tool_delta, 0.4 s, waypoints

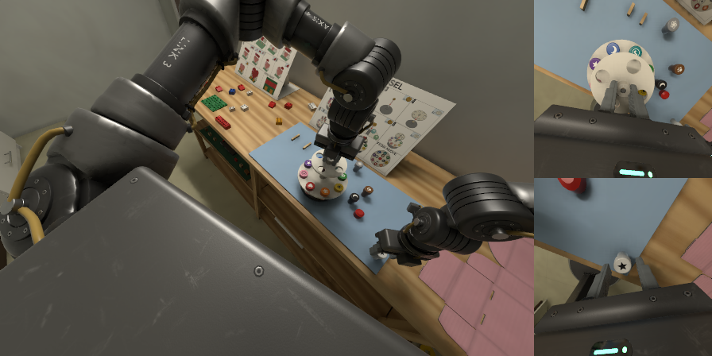R 331 539 106, 0 100 0, 98 0 -18, 44. L 197 428 357, 11 98 17, 84 0 -54, 21. Camera 598, 0 83 56, 100 0 0

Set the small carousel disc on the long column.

R501500505500500500500 L499501507500499500494
